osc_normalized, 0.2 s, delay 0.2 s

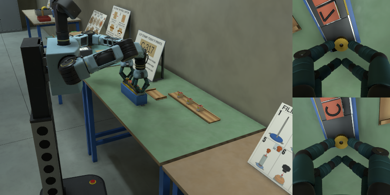R 469 39 102, 0 0 -100, 100 0 0, 19, tips 19 -17 130, 19 18 131, -19 8 128, -19 -6 127. L 433 261 101, 0 0 -100, -99 16 0, 20, tips 18 18 131, 19 -18 131, -19 -7 128, -19 8 128. Base. Camera 57 -1567 826, 24 87 -42, 96 -27 0

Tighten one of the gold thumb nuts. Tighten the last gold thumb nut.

[-0.030, 0.037, -0.001, -0.001, 0.000, -0.646, 0.92, 0.000, 0.000, 0.000, 0.000, 0.000, 0.000, 0.000, 0.006, 0.006, 0.000, -0.007, 0.002, 0.025, -0.038, -0.001, 0.003, 0.006, -0.627, 0.91, 0.000, 0.007, 0.000, 0.000, 0.000, 0.000, 0.000, -0.007, 0.000, 0.000, 0.000, 0.000, 0.000, 0.000, 0.000]
